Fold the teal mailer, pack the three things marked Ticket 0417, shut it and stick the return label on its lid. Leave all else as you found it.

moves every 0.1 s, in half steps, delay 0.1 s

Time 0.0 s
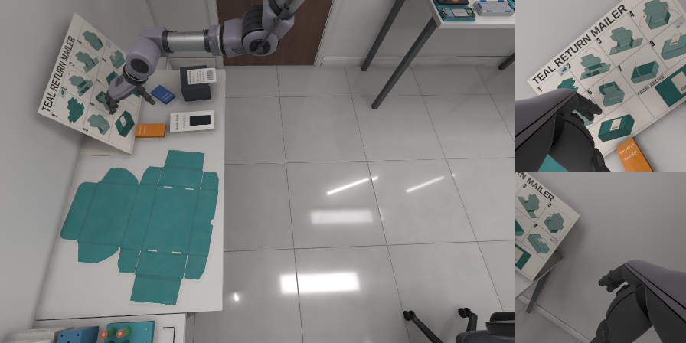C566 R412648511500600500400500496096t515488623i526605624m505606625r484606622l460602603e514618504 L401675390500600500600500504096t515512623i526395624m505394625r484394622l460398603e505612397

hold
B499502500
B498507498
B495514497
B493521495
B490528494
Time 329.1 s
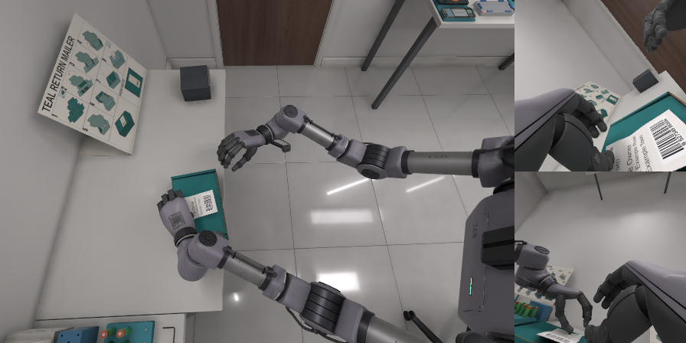C566 R483681335440544434448415490032t515523624i523570625m505570625r487571621l467571610e597679338 L445694309473581552538558428028t515474624i522431625m505431625r487430621l467430609e541666238

L507506493
L509492492t496527500
L513484494
L523484502t499516499
L538492512500502500500t500505500
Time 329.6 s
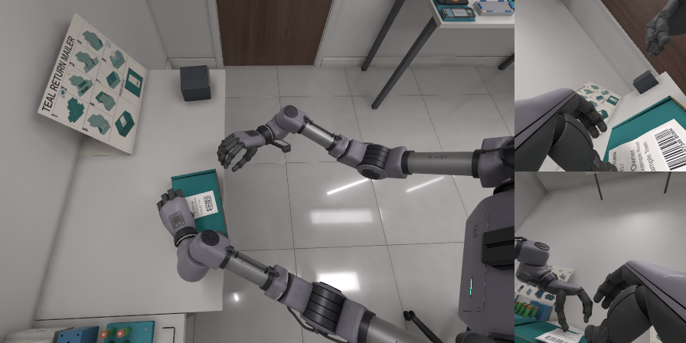C566 R484681335440544433448415490032t515523624i523570625m505570625r487571621l467571610e597679338 L447690308473582551538557427050t511496625i522431625m505431625r487430621l467430609e544669238

L543500515t502494501
L538512512t503481500
L523518506t503480500
L511522502t502485499
L502524500
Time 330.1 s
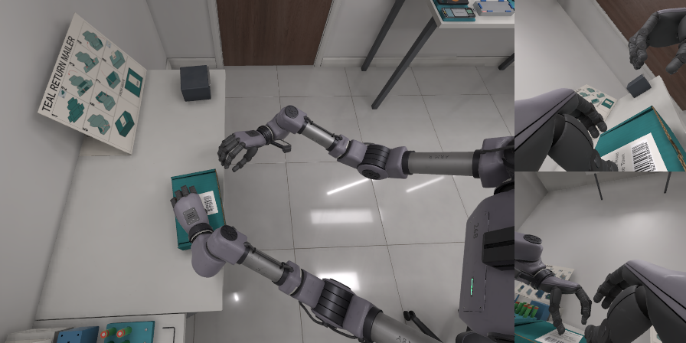C566 R484681335440544433448415490032t515523624i523570625m505570625r487571621l467571610e597679338 L456692311474582551537557427035t514480625i522431625m505431625r487430621l467430609e550675240

L500526500
L500526500
hold
Lt499508502
Lt499510502
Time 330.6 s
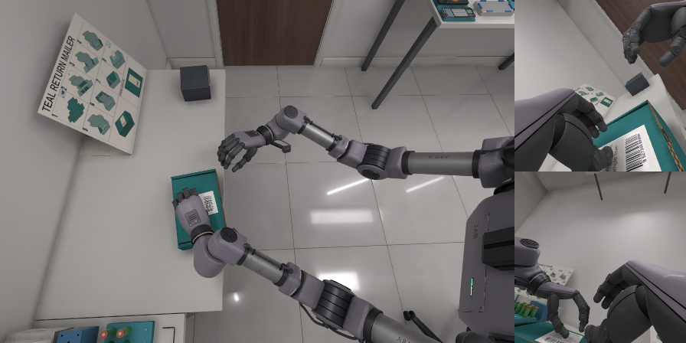C566 R484681335440544433448415491032t515523624i523570625m505570625r487571621l467571610e597679338 L455695311473582551537558427022t516468622i522431625m505431625r487430621l467430609e551675239

Lt499512503
Lt498514503
Lt498515503
Lt498516503
Lt498517503
L504512499t498518502
L504500499t497519502
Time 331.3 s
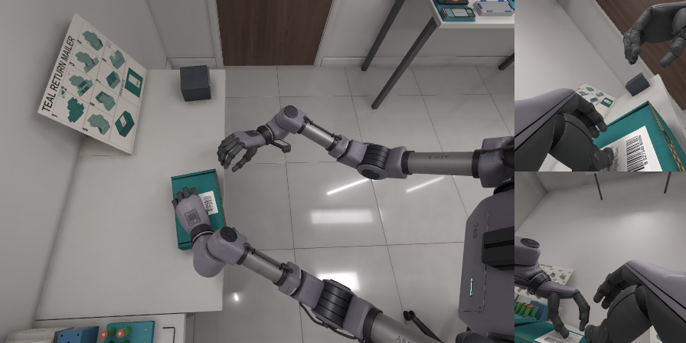C566 R483681335440544434448415490032t515523624i523570625m505570625r487571621l467571610e597679338 L455694311473582551537558427024t516470624i522431625m505431625r487430621l467430609e550675240

L500490500t497519502
L494482501t498517501
L482482503500498500500
L465488508500498500500t499506500
L457498511t501493500
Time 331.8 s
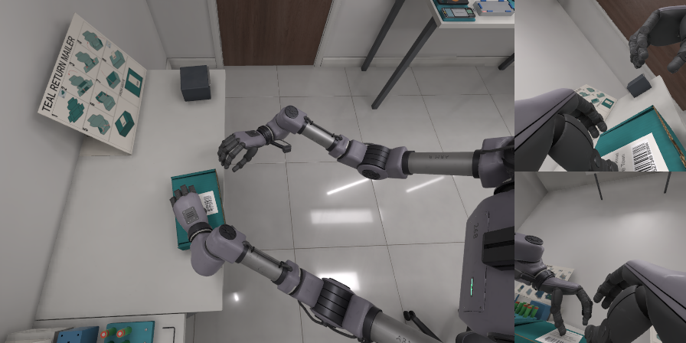C566 R484681335440544434448415491032t515523624i523570625m505570625r487571621l467571610e597679338 L453691312473582551538558427043t513489625i522431625m505431625r487430621l467430609e547671241

L459506511t502488499
L473514506t502488499
L488520504t501493499
L498522500
L500524500
